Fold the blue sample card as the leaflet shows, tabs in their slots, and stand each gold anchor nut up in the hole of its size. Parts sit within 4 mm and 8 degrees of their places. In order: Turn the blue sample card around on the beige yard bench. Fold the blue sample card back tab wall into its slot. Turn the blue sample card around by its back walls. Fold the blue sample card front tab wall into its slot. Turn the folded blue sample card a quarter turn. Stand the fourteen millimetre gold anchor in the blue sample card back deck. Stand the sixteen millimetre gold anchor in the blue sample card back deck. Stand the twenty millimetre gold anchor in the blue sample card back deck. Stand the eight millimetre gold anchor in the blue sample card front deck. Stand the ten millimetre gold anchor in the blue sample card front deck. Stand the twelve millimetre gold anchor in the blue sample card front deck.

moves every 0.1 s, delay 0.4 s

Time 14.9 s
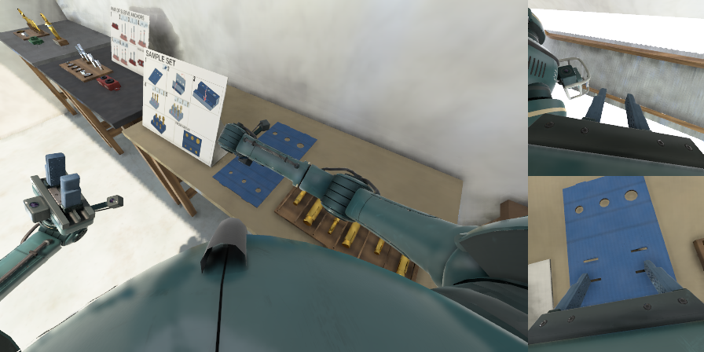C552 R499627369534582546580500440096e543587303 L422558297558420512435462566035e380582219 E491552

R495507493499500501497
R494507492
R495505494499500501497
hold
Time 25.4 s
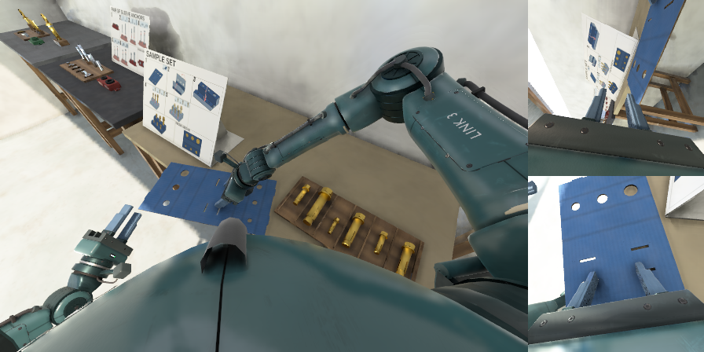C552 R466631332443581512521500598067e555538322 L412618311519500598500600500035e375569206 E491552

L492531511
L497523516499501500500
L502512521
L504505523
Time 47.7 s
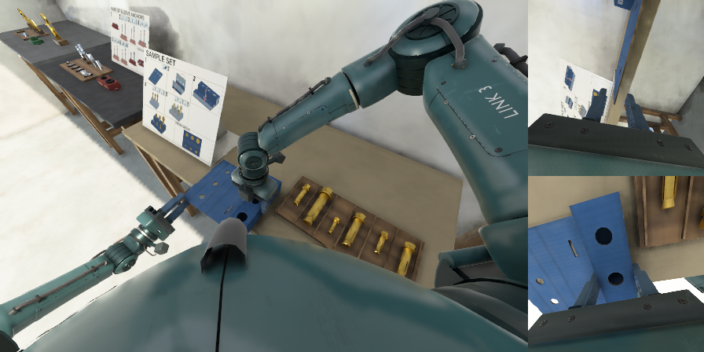C552 R494625320500600500583500444054e554526321 L438632330556500583500600500034e383586230 E491552

L500500500
hold
hold
hold
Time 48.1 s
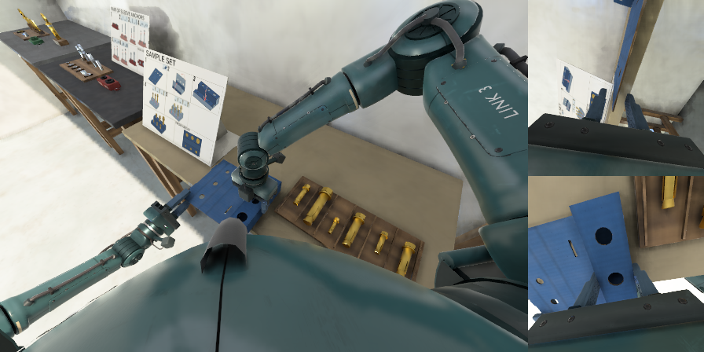C552 R494625320500600500583500444054e554526321 L440632333556500583500600500034e384588232 E491552

hold
hold
hold
L500497500504500506500
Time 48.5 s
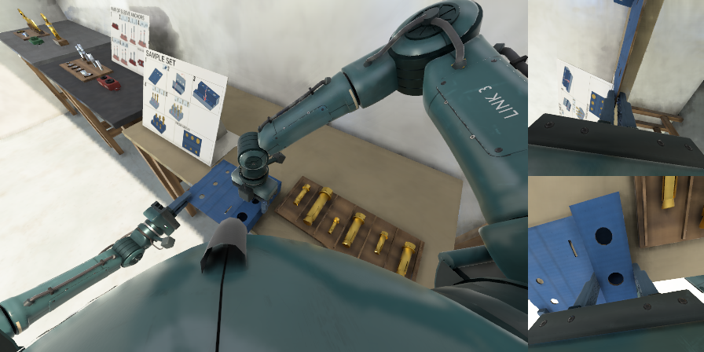C552 R494625320500600500583500444054e554526321 L440632333556500583500600500004e384588232 E491552

L500493500509500513500
L500490500512500517500
L501489499512500517500
L501490499512500517500
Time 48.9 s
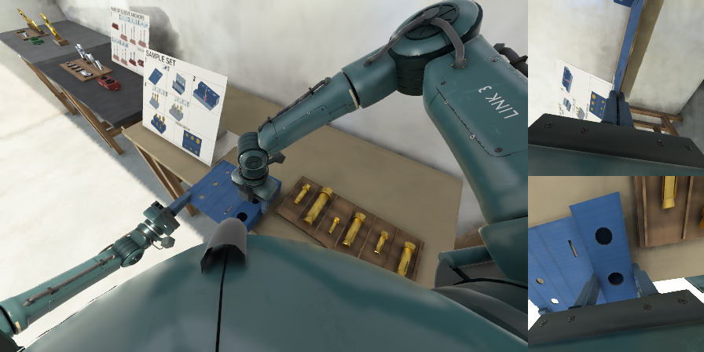C552 R494625320500600500583500444054e554526321 L440632333556500583497600502002e384588232 E491552

L502490499512500517500
L502491499512500517500
L503491498512500517500
L503491498512500517500
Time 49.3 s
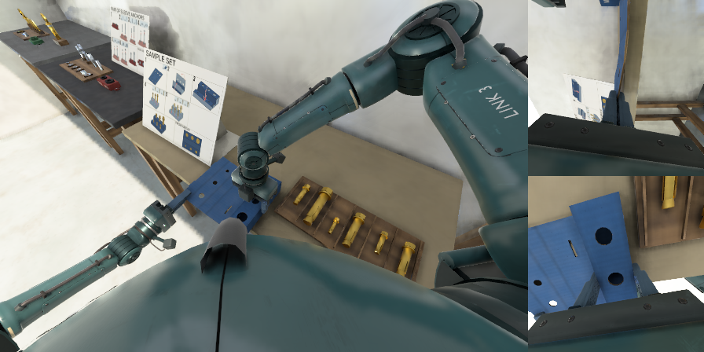C552 R494625320500600500583500444054e554526321 L441628332556500583476596516002e384588230 E491552

L503491497512500517500
L504492497512500517500
L504492497512500517500
L505492497512501517500
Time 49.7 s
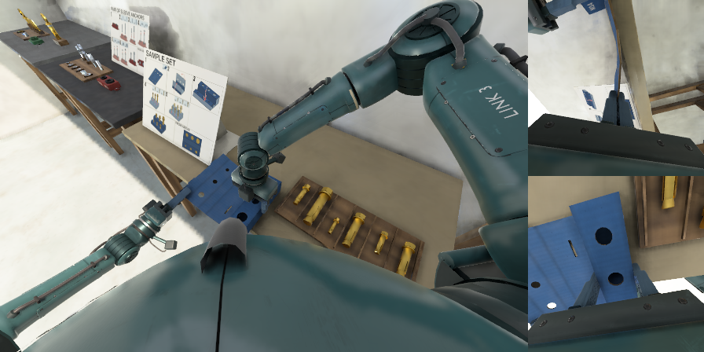C552 R494625319500600500583500444054e554526321 L442624332556500583451581533002e384588226 E491552

L505493497512501517500
L505493496512500517500
L505493496512500517500
L506493496512500517500
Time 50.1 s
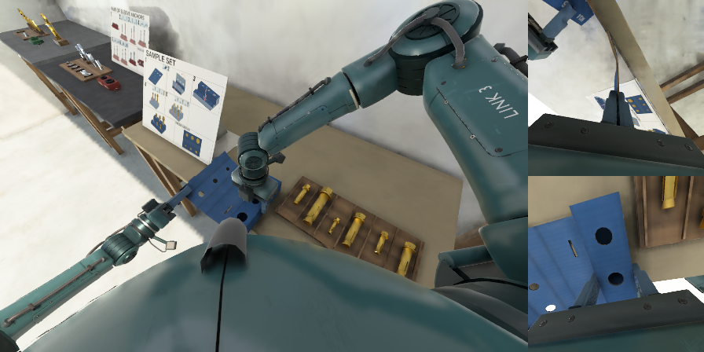C552 R494625320500600500583501444054e554525321 L444620331556500583434561544002e384589223 E491552

L506494496512501517500
L506494495512501518500
L506495495512500518500
L506496495512500517500
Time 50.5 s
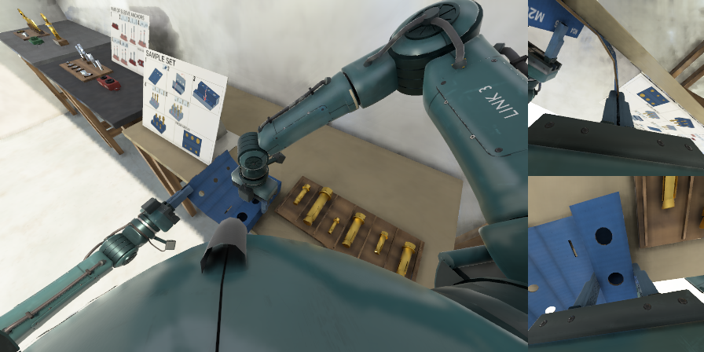C552 R494625320500600500583501444054e554525321 L446617329556500583423536552002e386590220 E491552

L507496495512501517500
L507496495512501517500
L507496495512501518500
L507497495512500517500
